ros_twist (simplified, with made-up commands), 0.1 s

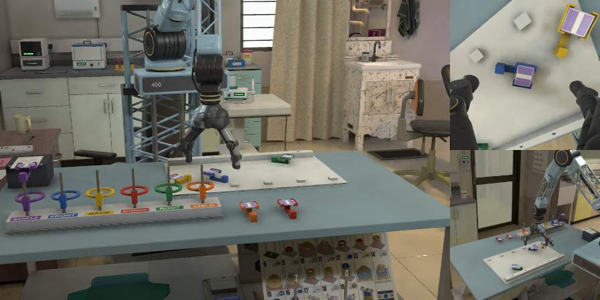R 622 41 73, 0 0 -100, -67 -74 0, 143, tips 0 -84 176, 30 122 159, 0 82 178, -30 124 157. Base. Camera 2092 -330 524, -93 26 -27, 27 96 -1

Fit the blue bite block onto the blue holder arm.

twist: {linear: {x: 0.006, y: 0.011, z: 0.031}, angular: {x: -0.01, y: 0.00, z: 1.30}}
gripper: {position: 0.125}
thumb: {thumb_x: 0.000, thumb_y: 0.019, thumb_z: 0.001}
index: {index_x: 0.000, index_y: 0.000, index_z: 0.000}
middle: {middle_x: 0.000, middle_y: -0.039, middle_z: 0.001}
ring: {ring_x: 0.000, ring_y: 0.000, ring_z: 0.000}
cmd_vel: {linear: {x: 0.000, y: 0.000}, angular: {z: 0.00}}
